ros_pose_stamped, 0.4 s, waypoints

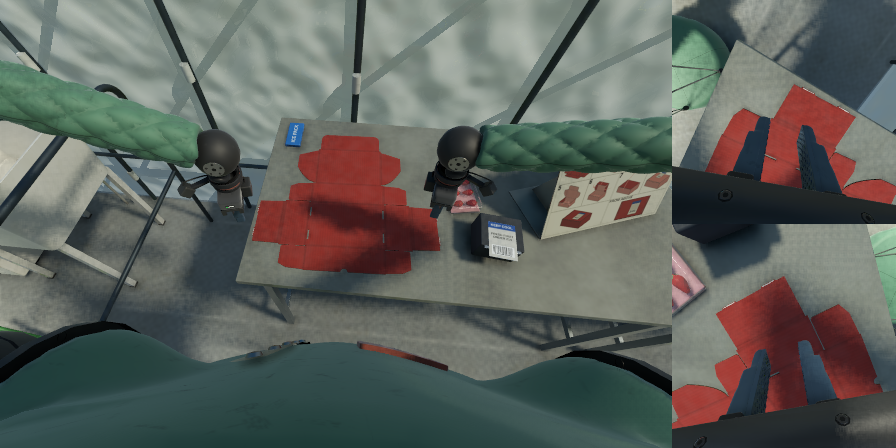R 559 -229 191, -1 -6 -100, -97 25 0, 28. L 515 269 200, -1 6 -100, 97 25 1, 28. Base. Head 3 60. Camera 131 4 831, 50 3 -87, 6 -100 0
right_pose: {position: {x: 0.5591, y: -0.2295, z: 0.1915}, orientation: {x: 0.612, y: -0.791, z: 0.019, w: 0.023}}
right_gripper: {position: 0.0283}
left_pose: {position: {x: 0.5149, y: 0.2688, z: 0.1997}, orientation: {x: -0.611, y: -0.791, z: -0.023, w: 0.022}}
left_gripper: {position: 0.0277}
base: {forward: 0.0000, left: 0.0000, turn_left: 0.000}
head: {pan: 0.056, tilt: 1.042}

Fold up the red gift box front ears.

right_pose: {position: {x: 0.4884, y: -0.2311, z: 0.0965}, orientation: {x: 0.726, y: -0.687, z: 0.022, w: 0.025}}
left_pose: {position: {x: 0.4901, y: 0.2212, z: 0.0975}, orientation: {x: -0.727, y: -0.686, z: -0.025, w: 0.027}}
base: {forward: 0.0002, left: 0.0002, turn_left: 0.000}
head: {pan: 0.054, tilt: 1.041}
